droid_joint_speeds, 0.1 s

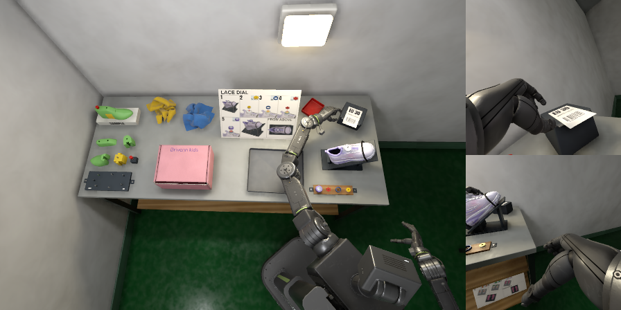R joints 43 50 -54 137 45 -62 81, 410 -35 103, -10 61 -79, 99 16 0, 81, tips 13 -11 103, 18 90 104, 3 89 105, -10 90 102, -24 88 86. L joints 38 60 -23 49 -35 35 119, 638 552 123, 69 -40 -61, -72 -22 -66, 19, tips 12 -17 105, 13 -61 105, 5 -36 63, -8 -34 56, -18 -33 50. Torso joints 640. Base. Camera -184 287 1389, 18 33 -93, 78 -62 -7

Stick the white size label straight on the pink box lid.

[0.00, 0.00, 0.00, 0.00, 0.00, 0.00, 0.00, 0.00, 0.000, 0.000, 0.000, 0.000, 0.000, 0.000, 0.000, 0.000, 0.000, 0.000, 0.000, 0.000, 0.000, 0.000, 0.000, -0.16, -0.18, 0.10, 0.00, 0.07, -0.08, -0.24, 0.77, 0.000, 0.000, 0.000, 0.000, 0.000, 0.000, 0.000, 0.000, 0.000, 0.000, 0.000, 0.000, 0.000, 0.000, 0.000, 0.000, 0.000, 0.000, 0.00]
